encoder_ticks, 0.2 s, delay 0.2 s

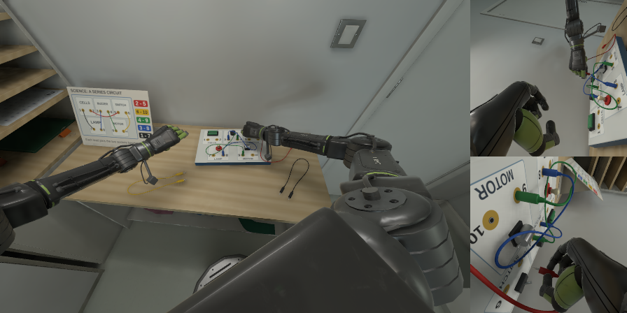R joints 41 61 -65 82 -5 -12 12, 611 -426 85, 70 -48 -53, 58 81 2, 0, tips 18 35 106, 19 56 108, 6 45 63, -10 43 56, -22 42 51. L joints 82 18 -114 65 45 31 5, 614 -80 190, 60 -58 -55, 25 79 -57, 10, tips 18 -29 106, 18 -65 107, 7 -43 74, -10 -40 67, -21 -39 60. Torso joints 437. Base. Head -29 50. Camera 91 -40 641, 56 -31 -77, -49 -87 0
2514,2747,1313,2977,1987,1915,2182,0,18,35,106,19,56,108,6,45,63,-10,43,56,-22,42,51,2977,2253,752,2789,2555,2398,2100,10,18,-29,106,18,-65,107,7,-43,74,-10,-40,67,-21,-39,60,437,0,0,2048,1714,2618

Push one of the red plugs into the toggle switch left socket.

2508,2736,1313,2959,1974,1928,2173,1,18,39,105,20,52,106,6,45,64,-10,43,56,-21,42,51,2977,2253,752,2789,2555,2398,2100,10,18,-29,106,18,-65,108,7,-43,74,-10,-40,67,-21,-39,60,437,0,0,2048,1715,2617
